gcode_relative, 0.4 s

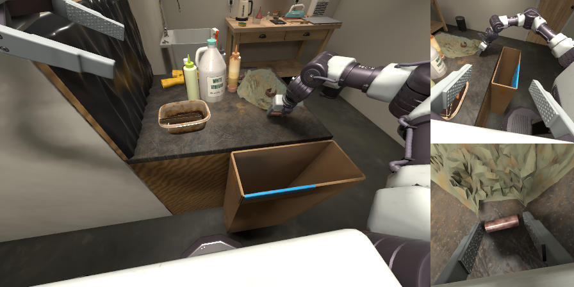R 652 -397 18, 46 -9 -88, -19 -98 0, 70. L 394 105 407, 13 -88 -46, -99 -9 -11, 104. Camera 131 -11 479, 63 -9 -77, -14 -99 0

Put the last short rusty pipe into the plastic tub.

T1 G91 G1 X2.1 Y0.1 Z-5.8 A0.0 B0.1 C-0.1 S55.2
T2 G91 G1 X-0.3 Y-0.1 Z0.0
